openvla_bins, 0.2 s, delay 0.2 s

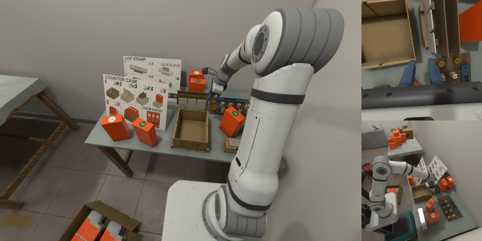R 162 -136 776, -22 46 86, 19 -84 50, 24. Base. Camera 750, 0 -62 -78

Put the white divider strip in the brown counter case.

115 121 136 128 102 141 56 128 128 128
